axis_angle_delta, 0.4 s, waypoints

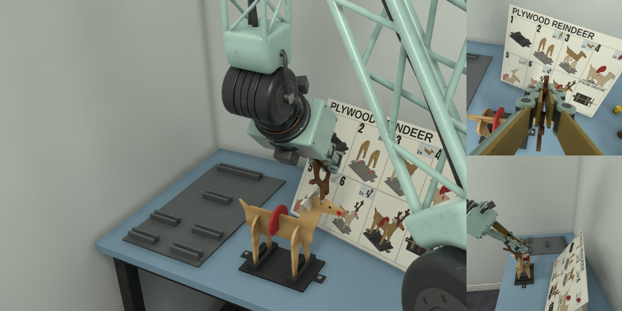R 437 -473 273, 2 -71 -71, -100 -3 0, 5. Camera -16 448 845, 53 -71 -47, -82 -56 -8

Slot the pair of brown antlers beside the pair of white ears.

position: 0.1 0.0 -0.3; rotation: 0.78 -0.45 0.43 0.3; gripper: 0.0
